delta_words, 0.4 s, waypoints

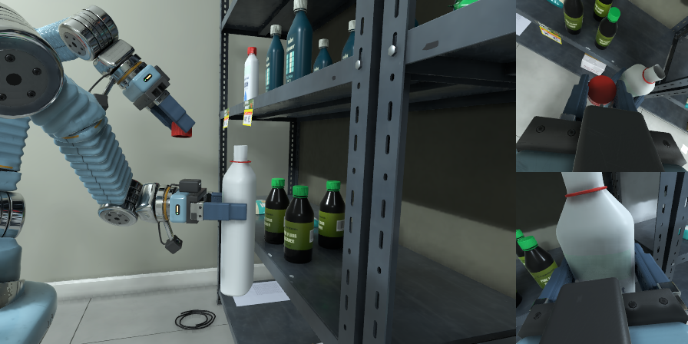R -28 130 594, 100 1 -1, -1 0 -100, 83. L -155 -18 660, 65 69 33, 55 -13 -82, 38. Camera 307, 0 11 99, 100 -2 0

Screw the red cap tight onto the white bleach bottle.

R left 92 down 5 away 44 ccw 13 close 10 L up 1 away 1 cw 1 close 38
